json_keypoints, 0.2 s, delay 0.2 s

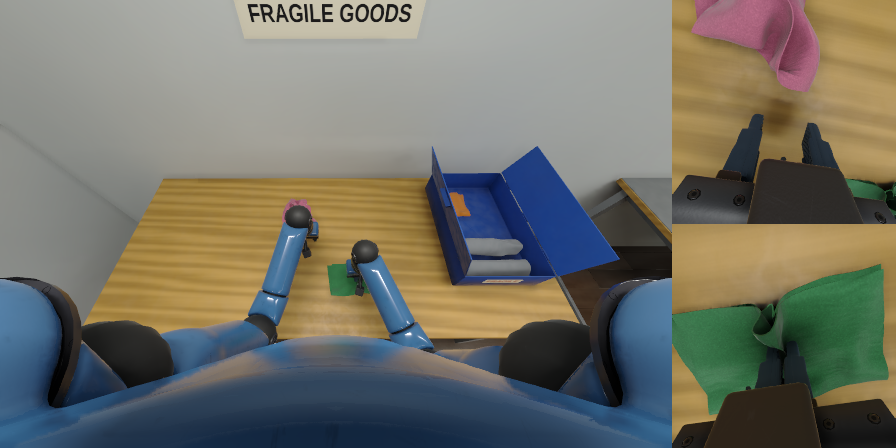R 375 -83 17, 1 0 -100, 5 -100 0, 7. L 513 107 73, 25 0 -97, 0 -100 0, 44. Base. Head 0 58. Camera 99 0 830, 53 0 -85, 0 -100 0
{"right": {"points": [373.2, -83.0, 136.5, 374.1, -69.1, 16.5, 375.6, -96.5, 16.5]}, "left": {"points": [483.4, 107.8, 189.2, 512.8, 75.5, 73.0, 513.1, 139.3, 72.8]}, "base": [0.0, 0.0, 0.000], "head": [-0.001, 1.011]}

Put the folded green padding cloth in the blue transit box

{"right": {"points": [374.9, -82.5, 162.5, 375.9, -70.4, 42.4, 377.1, -96.5, 42.6]}, "left": {"points": [483.9, 107.5, 189.1, 513.2, 75.2, 72.8, 513.5, 139.0, 72.7]}, "base": [0.0, -0.1, 0.000]}
